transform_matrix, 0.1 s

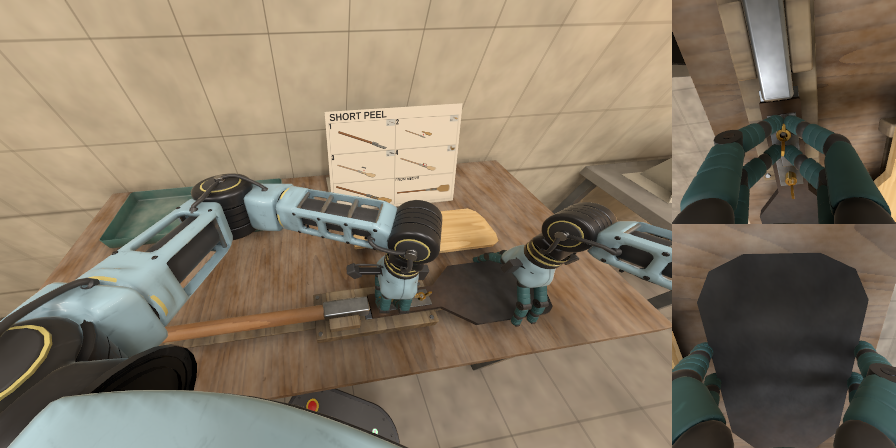R 468 -279 861, 0 0 -100, -91 -42 0, 112, tips 19 -77 124, 19 76 125, -19 76 125, -19 -77 124. L 348 -24 895, 0 0 -100, 96 29 0, 0, tips 18 7 131, 19 -8 131, -19 -9 131, -19 7 130. Base. Head 17 49. Camera 128 23 1358, 63 20 -75, 30 -96 0
right matrix: 0.424 -0.906 0.004 0.468 -0.906 -0.424 0.001 -0.279 0.000 -0.004 -1.000 0.861; gripper: 0.112; thumb: 0.019 -0.077 0.124; index: 0.019 0.076 0.125; middle: -0.019 0.076 0.125; ring: -0.019 -0.077 0.124
left matrix: -0.292 0.956 0.001 0.348 0.956 0.292 0.001 -0.024 0.001 0.002 -1.000 0.895; gripper: 0.000; thumb: 0.018 0.007 0.131; index: 0.019 -0.008 0.131; middle: -0.019 -0.009 0.131; ring: -0.019 0.007 0.130
base: 0.000 0.000 0.000
head: 0.301 0.852

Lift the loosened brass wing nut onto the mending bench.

right matrix: 0.424 -0.905 0.004 0.468 -0.905 -0.424 0.001 -0.279 0.001 -0.003 -1.000 0.859; thumb: 0.018 -0.065 0.129; index: 0.019 0.053 0.133; middle: -0.019 0.050 0.134; ring: -0.019 -0.048 0.134
left matrix: -0.788 0.616 0.000 0.348 0.616 0.788 0.002 -0.025 0.002 0.001 -1.000 0.896; thumb: 0.018 -0.001 0.127; index: 0.019 0.004 0.125; middle: -0.019 0.004 0.125; ring: -0.019 -0.004 0.125
